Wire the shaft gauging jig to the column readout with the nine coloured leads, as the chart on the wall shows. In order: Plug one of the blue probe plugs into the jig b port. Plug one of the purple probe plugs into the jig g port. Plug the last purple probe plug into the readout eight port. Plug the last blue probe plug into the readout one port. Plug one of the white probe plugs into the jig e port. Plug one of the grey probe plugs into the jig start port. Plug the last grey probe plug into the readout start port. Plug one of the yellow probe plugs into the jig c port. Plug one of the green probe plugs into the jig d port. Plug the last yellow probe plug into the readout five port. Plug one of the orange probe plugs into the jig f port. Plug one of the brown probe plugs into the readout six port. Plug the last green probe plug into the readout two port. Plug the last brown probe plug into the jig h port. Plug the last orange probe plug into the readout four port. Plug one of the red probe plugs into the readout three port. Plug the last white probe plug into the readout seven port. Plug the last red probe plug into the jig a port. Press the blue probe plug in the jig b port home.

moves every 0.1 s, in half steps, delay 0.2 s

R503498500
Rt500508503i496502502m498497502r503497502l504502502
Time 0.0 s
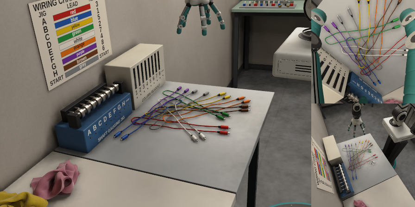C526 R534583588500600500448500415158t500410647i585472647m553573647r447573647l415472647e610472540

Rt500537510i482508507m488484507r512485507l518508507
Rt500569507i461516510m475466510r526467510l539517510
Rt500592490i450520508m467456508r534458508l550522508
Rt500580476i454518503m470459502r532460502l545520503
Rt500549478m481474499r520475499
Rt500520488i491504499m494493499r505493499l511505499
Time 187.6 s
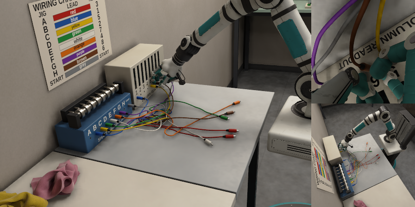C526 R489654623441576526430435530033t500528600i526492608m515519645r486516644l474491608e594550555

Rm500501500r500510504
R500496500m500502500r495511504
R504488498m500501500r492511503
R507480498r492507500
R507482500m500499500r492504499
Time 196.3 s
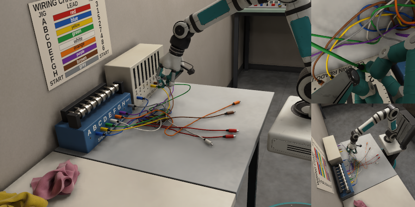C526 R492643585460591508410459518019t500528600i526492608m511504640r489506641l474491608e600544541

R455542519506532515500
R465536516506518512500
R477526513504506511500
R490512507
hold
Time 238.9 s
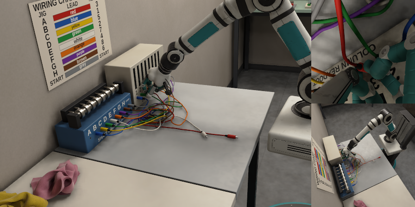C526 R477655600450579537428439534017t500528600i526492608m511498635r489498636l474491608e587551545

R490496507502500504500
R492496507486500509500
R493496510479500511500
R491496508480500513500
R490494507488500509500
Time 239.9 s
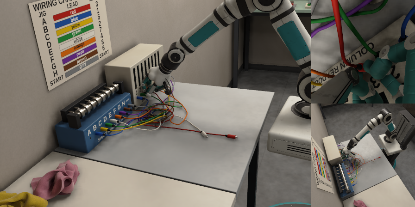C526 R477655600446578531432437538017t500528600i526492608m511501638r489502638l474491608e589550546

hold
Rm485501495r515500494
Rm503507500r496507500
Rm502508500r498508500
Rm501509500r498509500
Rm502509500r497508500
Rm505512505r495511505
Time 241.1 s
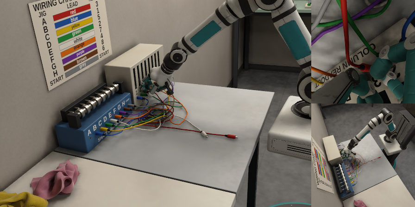C526 R478654600445578531432437538032t500528600i526492608m514515642r485519644l474491608e590549545

Rm500508504
Rm504511505
R502494501498498499500m507513505
R512476494498494493500m510514505
R521458486494488488500m510511503
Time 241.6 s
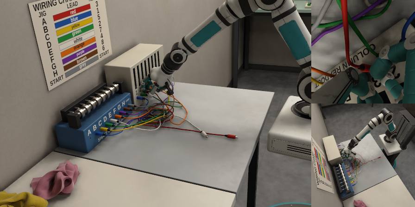C526 R478655600445578531432437538034t500528600i526492608m512518646r484520646l474491608e590549545

R528460476494476485500m509507501
R532472471492466484500m499496498r501500500
R533476470492460484500m494492497
R538478464496450482500m492492498
R544484453497440480500m494494499r501500501
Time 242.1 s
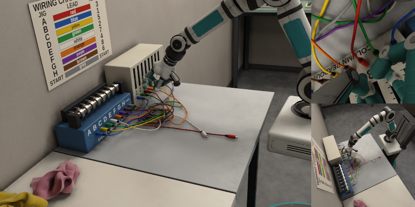C526 R484647594450585516419448525042t500528600i526492608m522527648r485520646l474491608e597546544

R547488445499436482500
R547492442501436483500
R546494440501436486500
R546498440503434487500
R546502437504434491500
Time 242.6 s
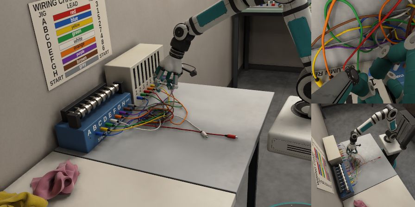C526 R495644581462592493410461481035t500528600i526492608m515520647r486520647l474491608e601544542

R545504434502434494500
R544504433501434496500
R543506434501434498500
R541508433499434502500
R542510432494434501500
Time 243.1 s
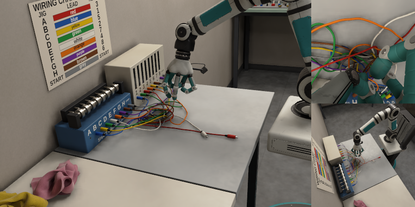C526 R508645560480595476440469427035t500528600i526492608m514520647r486520647l474491608e605542538

R541514430493434500500
R538516431492436501500
R538520431489436501500
R537524432486436499500
R531528440484442498500
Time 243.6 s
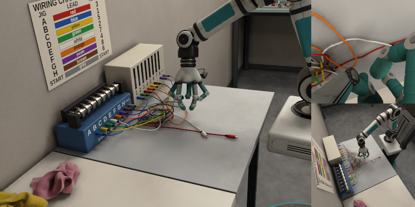C526 R518649541497593464494464407035t500528600i526492608m514520647r486520647l474491608e605542535

R526534449482452497500
R520538465485470496500
R515536481490490497500
R509522492
hold
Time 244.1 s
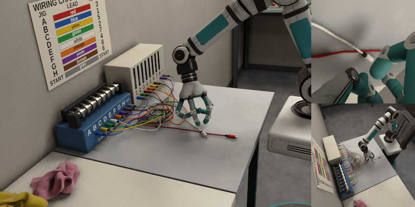C526 R525658527517587454530452418035t500528600i526492608m514520647r486520647l474491608e596545536

hold
hold
R502510501498502499500
R502522501498504499500
R502522501
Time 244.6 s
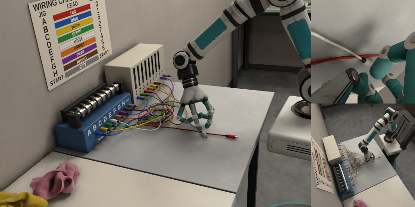C526 R526661526517587453529450418035t500528600i526492608m514520647r486520647l474491608e594546536

R502516501
hold
hold
hold
Rm496495500r504495500
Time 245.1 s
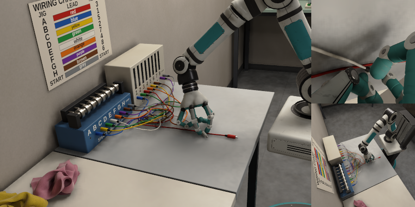C526 R526665526516586452528450418035t500528600i526492608m514520647r486520647l474491608e592547537

Rm493491498r507491498
Rm490486492r510486492
Rm490486491r510486491
Rm490487491r511488490
Rm487489490r514491490
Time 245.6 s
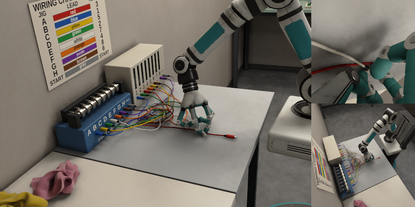C526 R526665526516586452528450418024t500528600i526492608m511513646r489511645l474491608e592547537

Rm485491490r518494489
Rm484493490r518496490
Rm484495491r518498491
hold
hold
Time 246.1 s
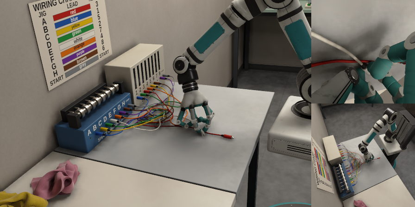C526 R526665526516586452528449418019t500528600i526492608m511508643r490504641l474491608e592547537

R507492488500502500500
R513484473500504500500
R521478456499506502500
R525476444497508500500
R527476438496508499500
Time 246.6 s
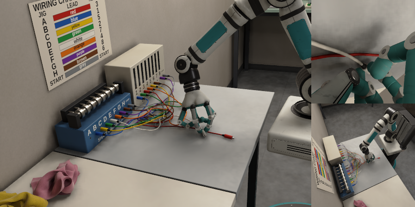C526 R528663521515586452526449418019t500528600i526492608m511508642r490504641l474491608e597545535

R527478438497508498500
R526480439497508498500
R526482439496508499500
R527484438496508499500
R527484438496508499500
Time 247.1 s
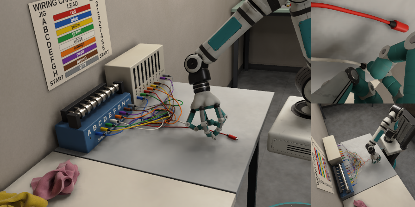C526 R534657504512585448519447417018t500528600i526492608m512506642r490504641l474491608e607541530

R527484438497508500500
R527484438497508500500
R527484438496508499500
R525486444496508499500
R517490465
